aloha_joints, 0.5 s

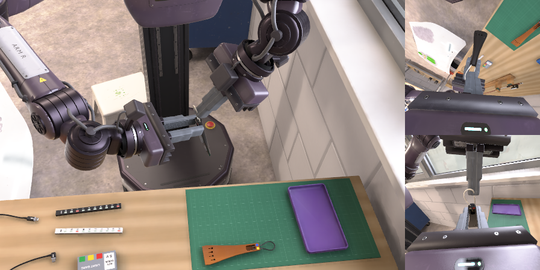R joints 101 47 -112 78 -5 70 -96, 569 -84 259, -20 94 -26, 98 17 -12, 17. L joints 112 4 -92 45 -83 45 68, 579 -70 309, -12 -56 -82, 94 21 -28, 0. Torso joints 662. Camera 1047 -225 836, -60 20 -77, 29 96 3
[1.950, 0.064, -1.608, 0.786, -1.454, 0.788, 1.179, 0.00, 1.761, 0.817, -1.956, 1.366, -0.086, 1.229, -1.672, 0.15, 0.662]

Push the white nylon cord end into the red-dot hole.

[1.949, 0.099, -1.617, 0.848, -1.421, 0.807, 1.226, 0.00, 1.761, 0.824, -1.958, 1.384, -0.086, 1.217, -1.673, 0.00, 0.663]
